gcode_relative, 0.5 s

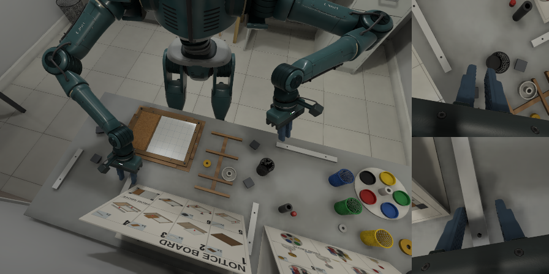R 559 -217 15, 43 -9 -90, -21 -98 0, 42. L 413 334 206, 32 27 -91, 64 -77 -1, 14. Base. Camera 732 98 775, -45 -3 -89, -9 100 1

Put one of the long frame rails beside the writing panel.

T1 G91 G1 X0.1 Y-0.7 Z0.3 A0.0 B0.0 C0.0 S0.0
